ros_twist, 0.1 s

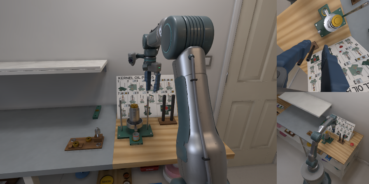R 582 41 253, 0 1 -100, 71 70 1, 36. Base. Camera -180 167 515, 93 -8 -35, -9 -100 -1

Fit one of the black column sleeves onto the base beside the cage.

twist: {linear: {x: 0.085, y: -0.250, z: -0.039}, angular: {x: 0.03, y: 0.02, z: -0.47}}
gripper: {position: 0.036}
cmd_vel: {linear: {x: 0.000, y: 0.000}, angular: {z: 0.00}}
